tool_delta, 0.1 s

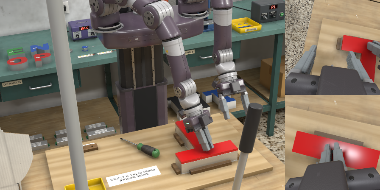R 186 902 1318, 32 87 -37, -75 -1 -66, 10. L 307 833 1419, 18 82 -54, -95 0 -32, 76. Base. Camera 1854, -2 46 89, 100 5 0

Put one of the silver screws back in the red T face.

R500500500500500500490 L500500500
